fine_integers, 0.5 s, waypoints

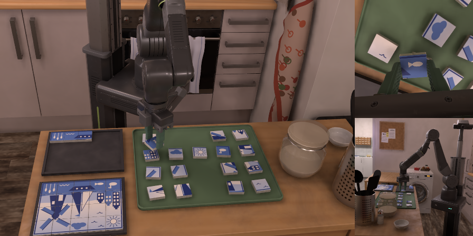R 261 -383 57, 0 0 -100, 90 -44 0, 41. Base. Camera 659 -1194 825, -30 74 -60, 91 41 6
26071,-38332,5715,-26622,-16663,16,4072,0,0,0

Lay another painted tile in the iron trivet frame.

15181,-39292,5912,-20319,-23849,481,3085,-6,-4,0
